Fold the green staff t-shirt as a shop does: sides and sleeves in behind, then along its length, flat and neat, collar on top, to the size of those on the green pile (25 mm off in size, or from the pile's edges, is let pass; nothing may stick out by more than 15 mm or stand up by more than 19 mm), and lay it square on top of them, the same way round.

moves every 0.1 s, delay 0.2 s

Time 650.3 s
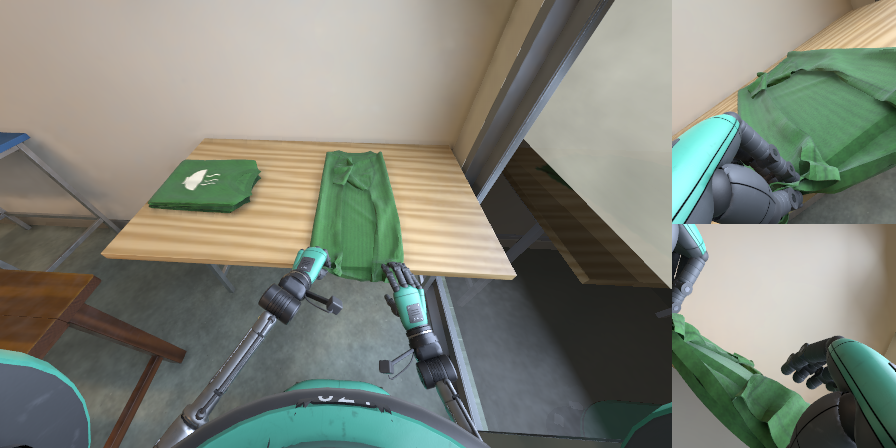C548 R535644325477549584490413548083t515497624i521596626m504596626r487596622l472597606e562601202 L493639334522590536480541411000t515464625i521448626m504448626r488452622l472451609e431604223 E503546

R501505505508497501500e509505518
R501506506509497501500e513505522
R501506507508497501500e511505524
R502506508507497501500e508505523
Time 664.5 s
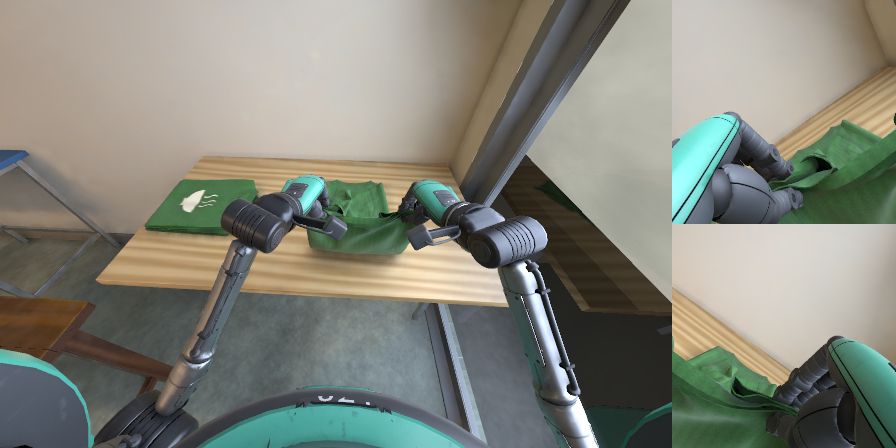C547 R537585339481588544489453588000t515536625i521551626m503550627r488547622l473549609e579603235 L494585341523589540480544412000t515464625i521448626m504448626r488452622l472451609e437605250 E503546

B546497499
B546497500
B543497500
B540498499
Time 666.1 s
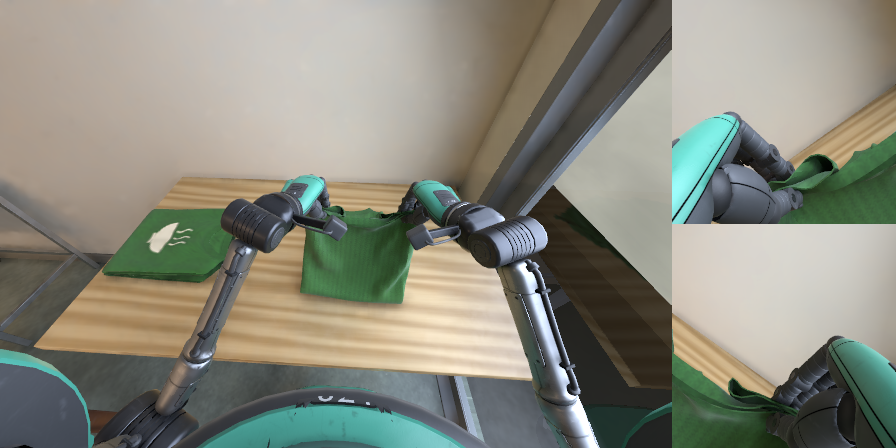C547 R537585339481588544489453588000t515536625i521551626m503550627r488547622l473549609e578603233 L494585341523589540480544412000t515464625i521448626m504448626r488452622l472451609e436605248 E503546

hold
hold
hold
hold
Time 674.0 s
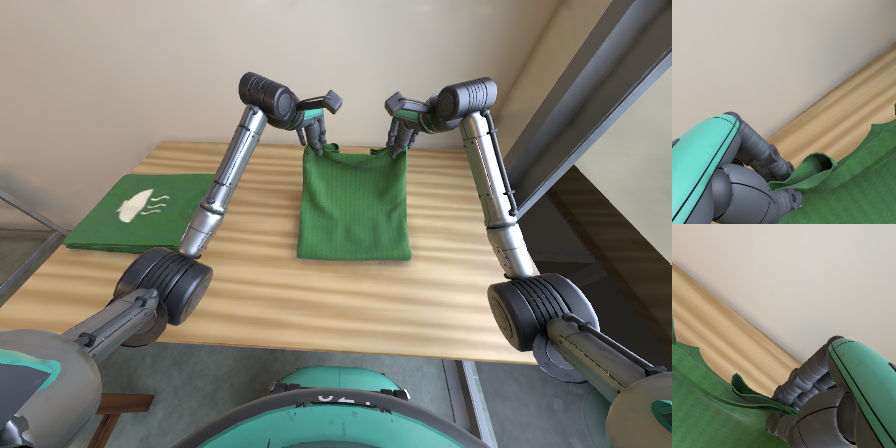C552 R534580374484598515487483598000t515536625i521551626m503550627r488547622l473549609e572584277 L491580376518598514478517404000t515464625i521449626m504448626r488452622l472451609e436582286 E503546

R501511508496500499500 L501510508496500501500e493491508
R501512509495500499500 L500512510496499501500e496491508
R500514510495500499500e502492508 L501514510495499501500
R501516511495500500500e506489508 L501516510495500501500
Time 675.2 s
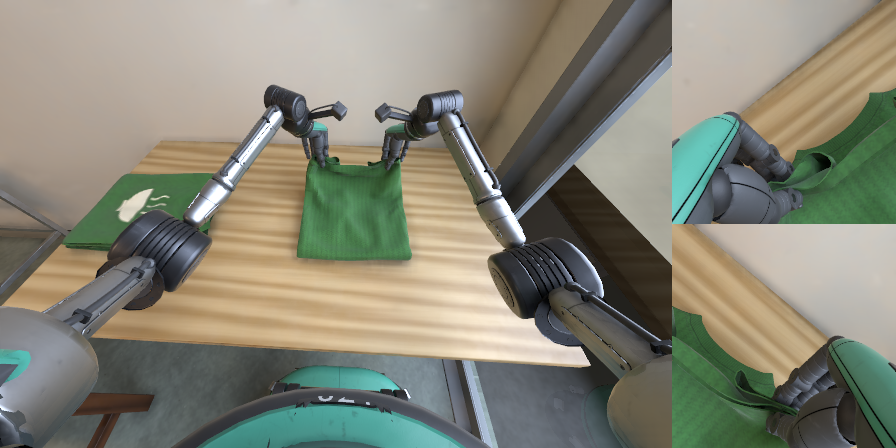C552 R535600384487599492487506599000t515536625i521551626m503550627r488547622l473549609e570573286 L492600386512599492478494403000t515464625i521449626m504448626r488452622l472451609e438569295 E503546

R500520507494500499500 L500519507494500501500
R499519506495500499500 L500519506494499501500
R500518506496500499500 L500518505495499501500r500501500
R500515505496500499500 L501516504496500501500
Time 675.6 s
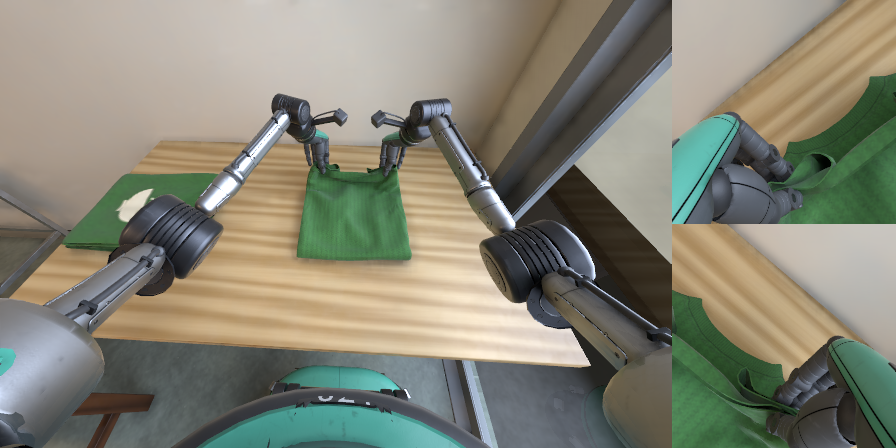C552 R536608387488598484487515598000t515536625i521551626m503550627r488547622l473549609e566569290 L492608389510598483479485403000t515464625i521449626m504448626r488452622l472451609e444565298 E503546

R501513504496500500500 L501513504497500501500
R500511503497500500500 L500510503497500501500t506454474m501514493
L500506502
hold
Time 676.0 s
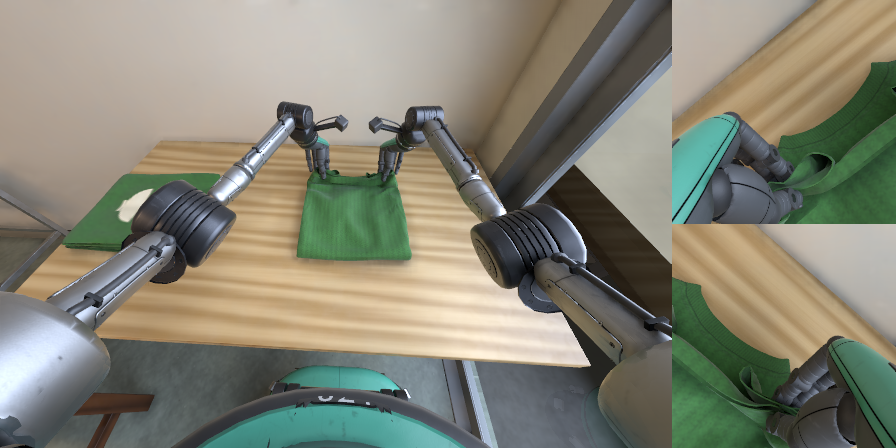C552 R536614389489597478487520597000t515536625i521551626m503550627r488547622l473549609e562564293 L492614391509597477479480404000t515464625i521449626m505448626r488452622l472451609e450561300 E503546

R500500500
hold
L500500499
hold
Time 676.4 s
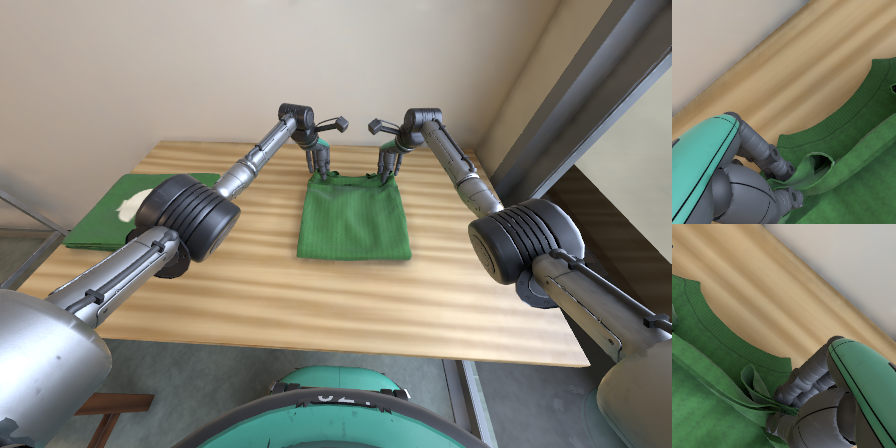C552 R535615389489597478487520597000t515536625i521551626m503550627r488547622l473549609e561564293 L492615391509597477479479404000t516463625i521449626m508448626r488453622l472451609e451560300 E503546

hold
L500500500
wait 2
R501500499
hold
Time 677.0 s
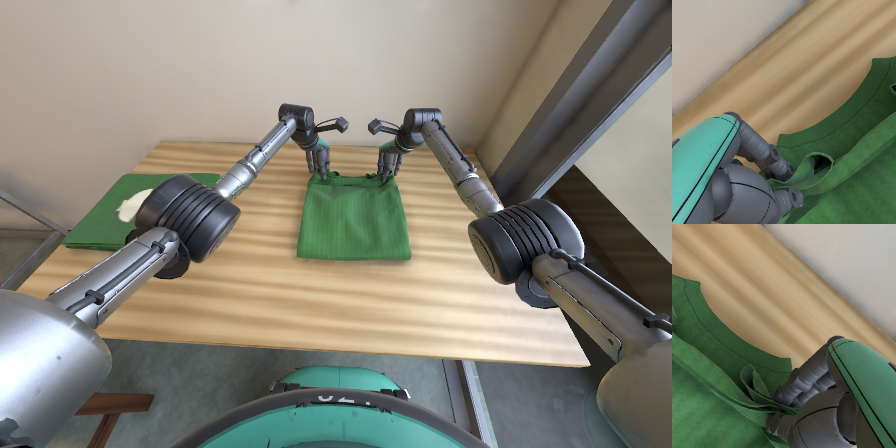C552 R535615389489597478487520597000t515536625i521551626m503550627r488547622l473549609e561564293 L492615391509597477479479404000t516463625i521449626m508448626r488453622l472451609e451560300 E503546

R500499499
hold
R500500499
hold
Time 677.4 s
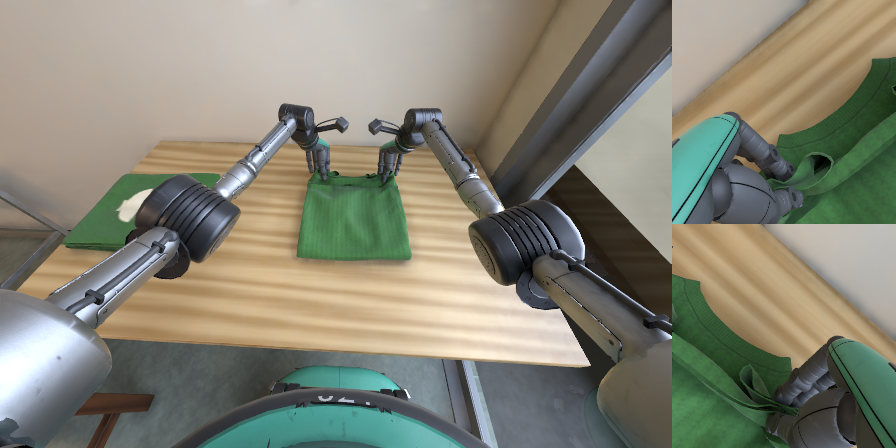C552 R536614389489597478487520597000t515536625i521551626m503550627r488547622l473549609e562564293 L492615391509597477479479404000t516463625i521449626m508448626r488453622l472451609e451560300 E503546

hold
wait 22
R500501501 L500501501501500500500
R500503503501500500500 L500503502
R500504504502500500500 L499505504502500499500
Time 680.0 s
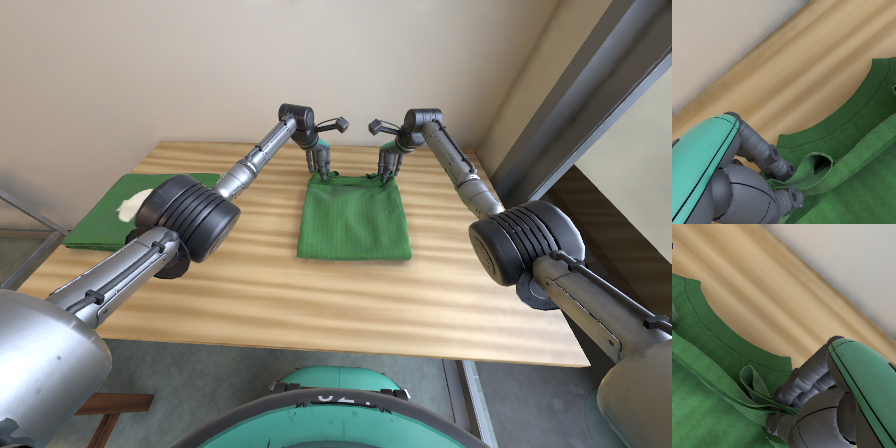C552 R536615389489597478487520597000t515536625i521551626m503550627r488547622l473549609e561564293 L492615391509597477479480404000t516463625i521449626m508448626r488453622l472451609e451560300 E503546

R501505505503500500500 L499505505503500499500
R501505505503500500500 L499505505503500499500
R501506504503500500500 L499506504503500500500
R501504504503500501500 L499505504503500500500
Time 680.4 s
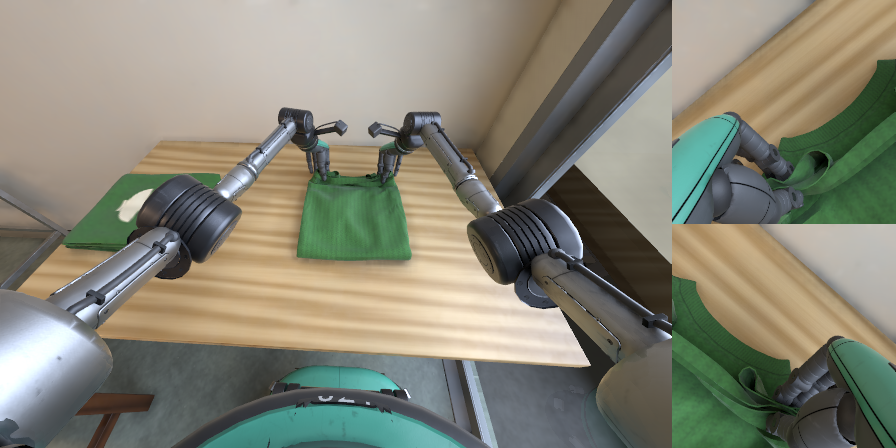C552 R536617391489598482487517598000t515536625i521551626m503550627r488547622l473549609e561564293 L492617393510598481479483404000t516463625i521449626m508448626r488453622l472451609e451560300 E503546

R501504503 L499504503502500500500
R500502502501501500500 L500502502
R500501501
hold
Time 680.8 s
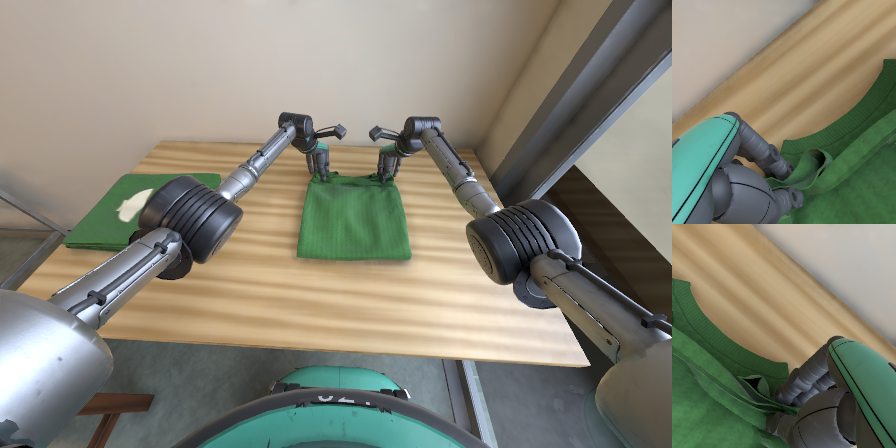C552 R536618393488598484487514598000t515536625i521551626m503550627r488547622l473549609e560564293 L491618395510598483479486403000t516463625i521449626m508448627r488453622l472451609e452560300 E503546

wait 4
R500500501501499500500t506542477m503485492 L500501501501500500500t505456475
R500500502t504528487i499487494m502496496r499509501l497508502 L500500502502500500500t503470486i498514493m497505495r499492501l498492502
R500500503502500500500t501498498i500514501m500520501r499520502l496519502 L500500503502500499500t500501498i500488501m496484500r499479502l497478502
R500500503t500477500i500528500m500527500r499532502l499532500 L500500503502500499500t499523499i500470500m498474499r499470500l499470500
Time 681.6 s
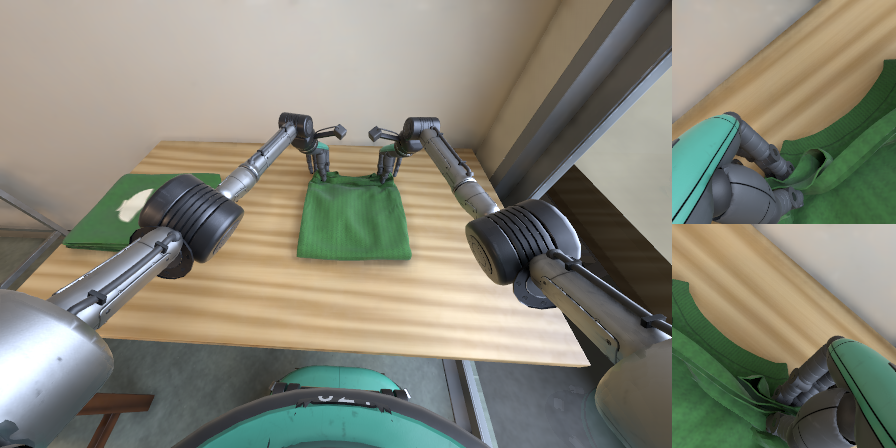C552 R536618393488598485487513598000t515536625i521551626m503550627r488547622l473550610e560564293 L491619395510598484479486403000t516463625i521448626m507448627r488452622l472451610e452560300 E503546

R500500503502500501500t500470500i500531499m501530499r500528499l501524499 L500500503t500530500i502471499m499477499r500477500l502474498
R500498503503500501500m501517498r501517498l502514498 L500499503502500500500t499527500i501478498m500483499r501489499
R501498502t500489500i500508499r501507498l502507498 L500497503503500500500t500511500i500493499r501491499l502493499
R501498502502500500500t500498500 L499498502503500500500t500502500
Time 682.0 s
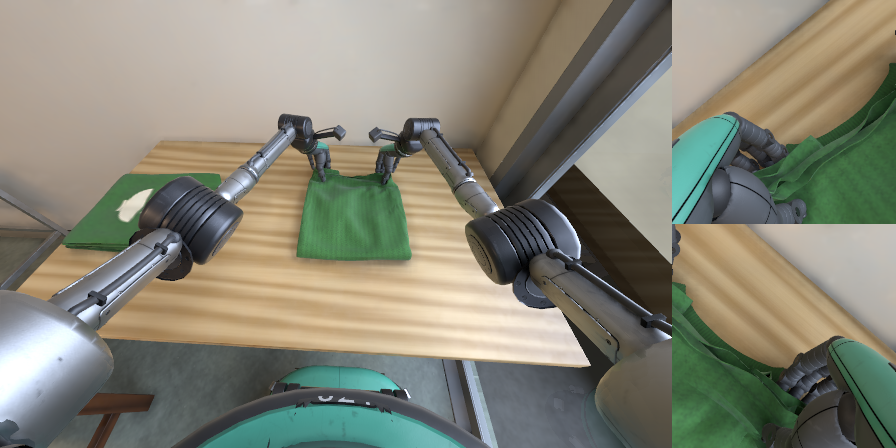C552 R536618394487598488487511599048t515516624i521579626m504579626r487580623l471580611e561564293 L491619396511598486479489403048t515484625i521420626m504423625r487423623l471419610e452560300 E503546

R500498502502500500500 L500498502502500499500r500495499
R500498502503500500500 L500499502502500499500
R501498502503500500500 L500498502503500499500
R501498502503500501500 L499498502
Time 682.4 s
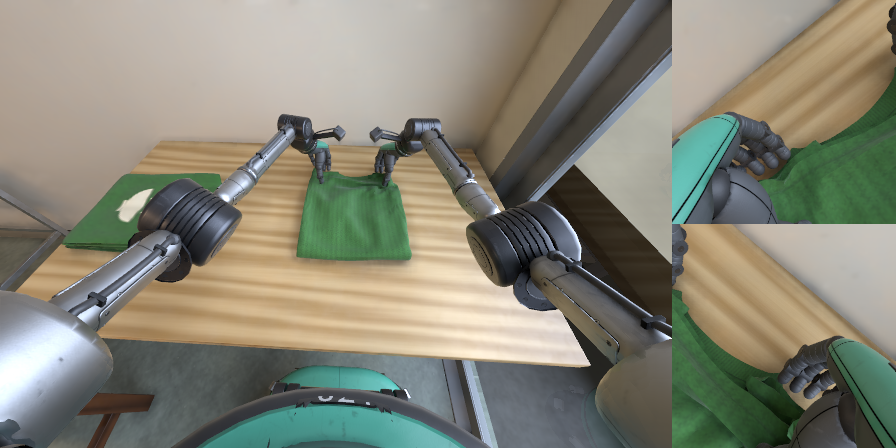C552 R536618395487599491487508599057t515511624i521583625m504583625r487584622l472585609e561565293 L491618397512599490479492403058t515490624i521417626m504417625r487417622l473415610e451561300 E503546

R500498501503500501500 L500497501503500500500
R500498501 L500497501503500500500
R500496501503500500500 L499497501503500499500
R500494502503500500500 L499494502503500499500
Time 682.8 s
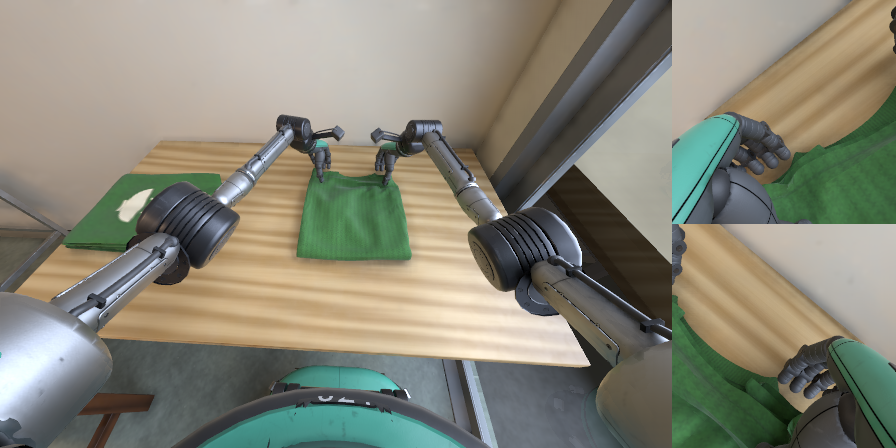C552 R536617396486599495487503599057t515511624i521583625m504583625r487584622l472585609e562567292 L492617398512599494479497402058t515490624i521417626m504417625r487416621l473415610e449564299 E503546

R501493501503500500500 L499493501503500499500
R501491501503500501500 L500492500503500499500
R501491500504500501500 L499491501503500499500
R501490500504500501500 L499489501503500500500
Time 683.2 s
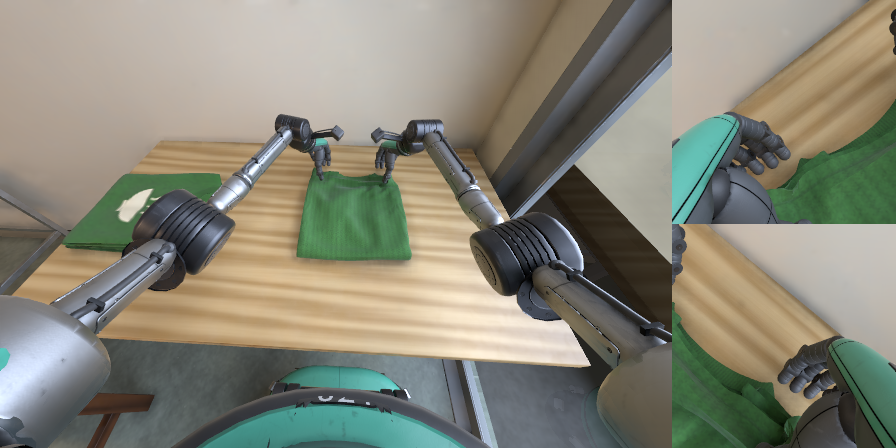C552 R537615397486599499487499599057t515511624i521583625m504583625r487584622l472585609e564569290 L491615399514599498479501402058t515490624i521417626m504417625r487416621l473415610e446566298 E503546

R501489501503500500500 L499489501503500500500
R501490501503500500500 L499490500503500499500
R501493500 L499493500
L499497500501500500500
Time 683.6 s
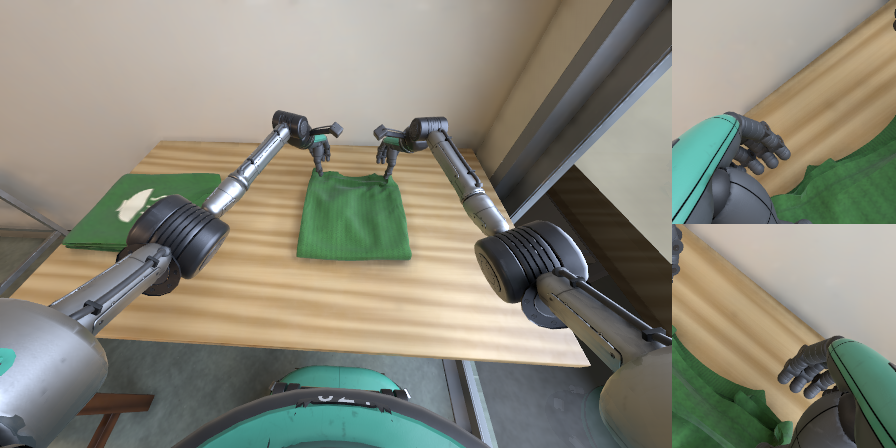C552 R537611398486599504487494599057t515511624i521583625m504583625r487584622l472585609e566570289 L491611400514599502479505402058t515490624i521417626m504417625r487416621l473415610e444567297 E503546

hold
hold
R500499500 L500499500
R500498500 L500498500
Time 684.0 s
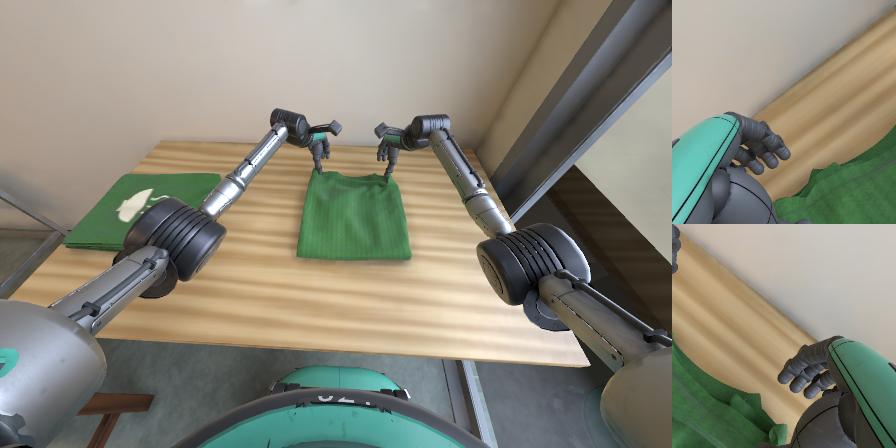C552 R537610397486599505487493599057t515511624i521583625m504583625r487584622l472585609e566571289 L490610400514599504479507402058t515490624i521417626m504417625r487416621l473415610e444567297 E503546

R500498500e504507502 Le495507502
R500498500e506515503 L501498500e493515504
R500500500500500500500e507521504 L500500500500500500500e492521505
Re506520504 Le493520505
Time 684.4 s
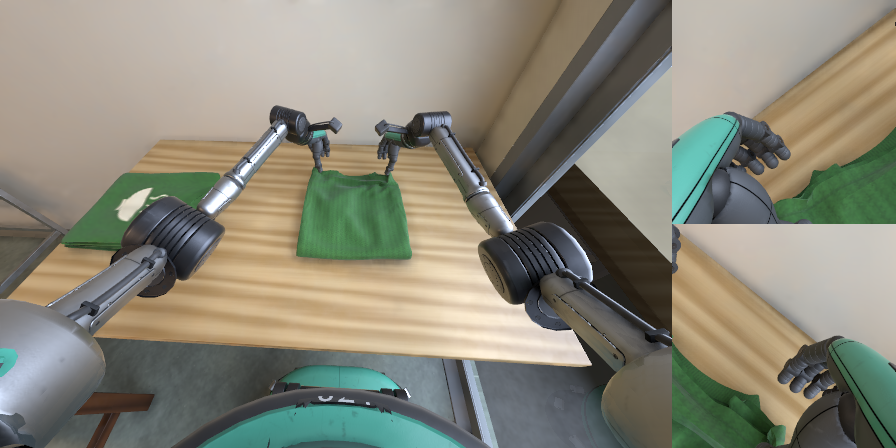C552 R537607396486599505487493599057t515511624i521583625m504583625r487584622l472585609e567571289 L491607399515599504479507402058t515490624i521417626m504417625r487416621l473415610e442567297 E503546

R500499500e505520505 L500499500e494520505
Re504519505 Le495518506
R500499500e504515505 L500499500e496515505
R500499501e502509504 L500499500e497510504
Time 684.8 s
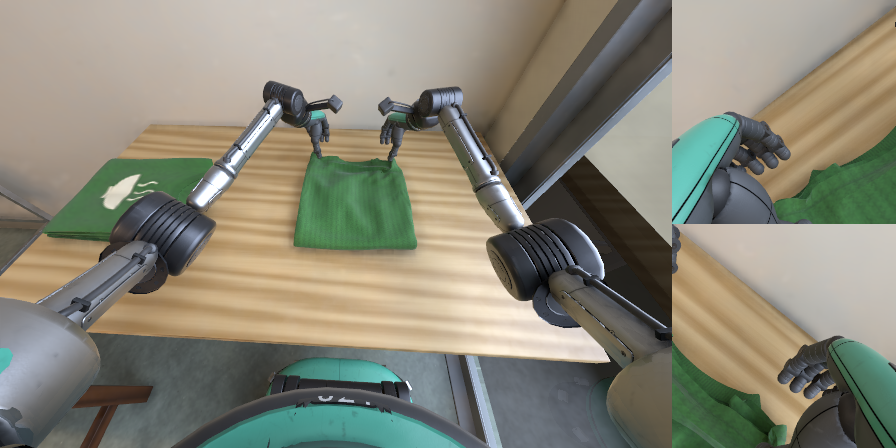C554 R537598393486599505487493599057t515511624i521583625m504583625r487584622l472585609e569570286 L490598395515599504479507402058t515490624i521417626m504417625r487416621l473415610e439567295 E503546

R500500500
hold
hold
hold
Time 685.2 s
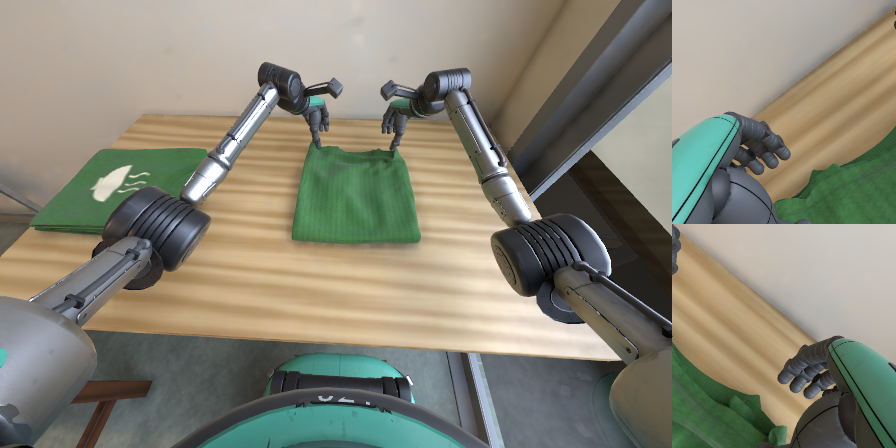C555 R537594392485599505487493599057t515511624i521583625m504583625r487584622l472585609e570570286 L490595394515599504479507402058t515490624i521417626m504417625r487416621l473415610e439566295 E503546

L500501500
Rt500498500i500501500m500502500r500502500l500502500 Lt500502500i500498500m500498500r500498500l500497500
R500501500498500500500t500497500i500502500m500503500l501500501 L500501501499500500500m500497500
R500502501497501499500r500502500l501500501 L500502502497499501500i500498500r500498500
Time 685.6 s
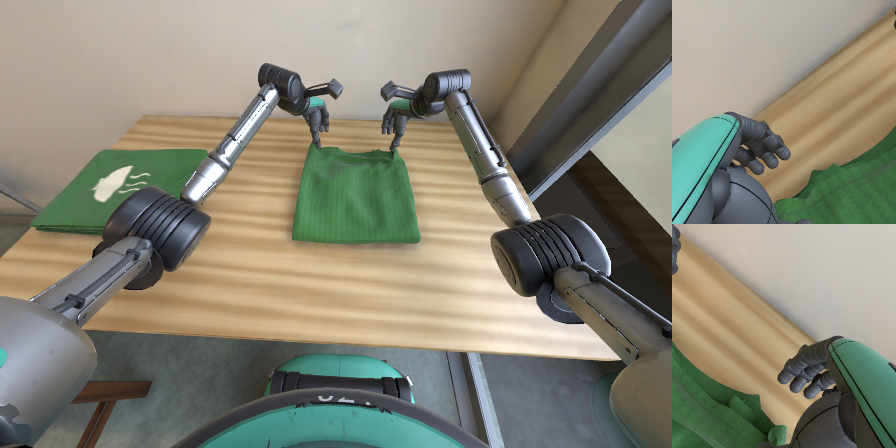C555 R537595392485599505487493599057t515510624i521583625m504583625r487584622l472586609e570570286 L490595394515599504479507402058t515490624i521417626m504417625r487416621l473414610e439566295 E503546

R501502503496502498500t500499500l500502500 L499503503495499502500m500499500
R501504503495502498500 L499504503495499503500
R500506503494502498500 L499506503495498503500
R500507503494501498500 L499508503495498502500
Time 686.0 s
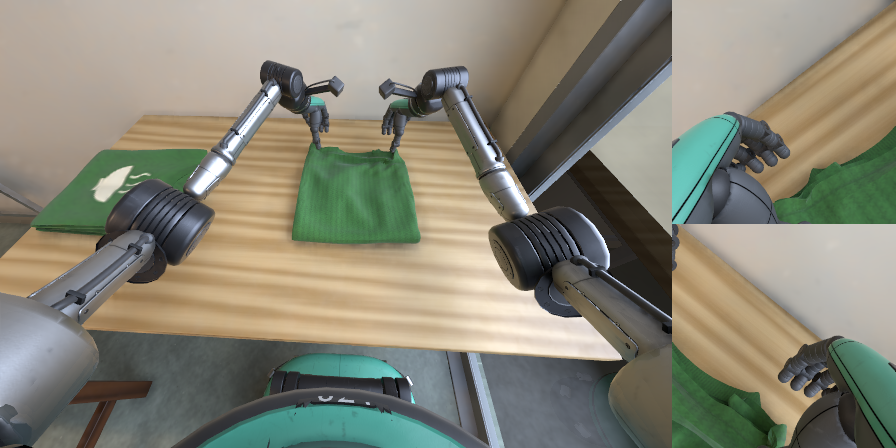C555 R537596393487599500489499599062t515508624i521585625m504585625r487586622l473588609e568567288 L490596395512599498480501402062t515491624i521415626m504414625r487414621l473412610e442563297 E503546

R500508502494501498500 L499508503494498502500
R500509501495501498500 L500509502495499502500
R501510501495501499500 L500509501496499501500
R500511500496501499500 L500511500496499501500
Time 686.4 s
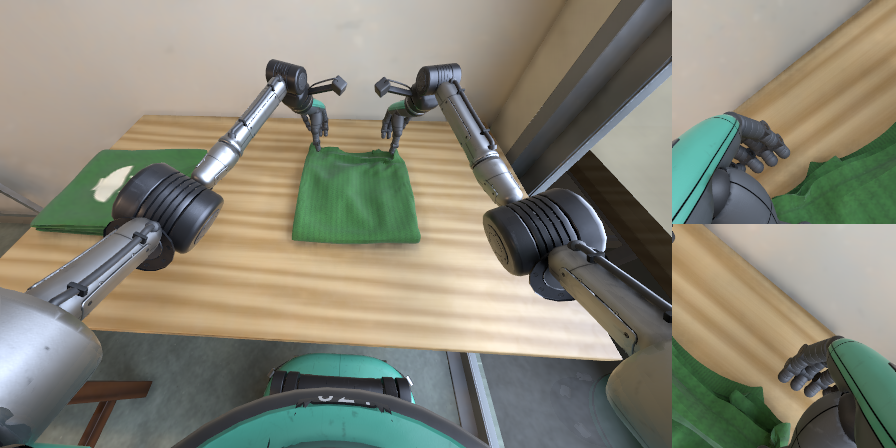C555 R537599393490599492491507599062t515508624i521585625m504585625r487586622l473588609e564562291 L490600396509599491482493402062t515492624i521415626m504414625r487414621l473412610e447558299 E503546

R500510500497501500500 L500511500496499501500
R500511500497501500500 L501512499
R500510501 L500510500498500500500
R499509500499500499500 L500509500
